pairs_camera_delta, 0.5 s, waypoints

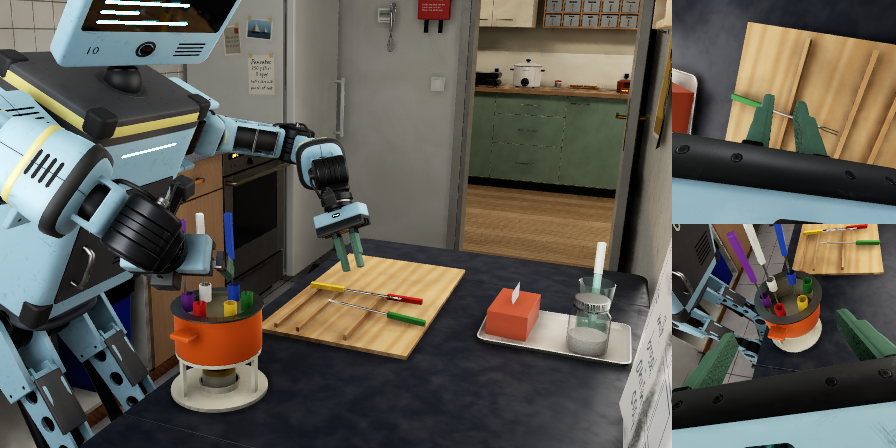R -214 66 1009, 5 27 96, 100 3 -6, 110. L 36 85 1495, 23 95 -20, -87 30 39, 23. Base. Camera 1369, 2 -96 -27

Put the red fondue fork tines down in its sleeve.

R: position x=+0 y=+0 z=+0 | L: position x=+49 y=+7 z=+48 rotation rx=+1.6 ry=-40.2 rz=+4.0
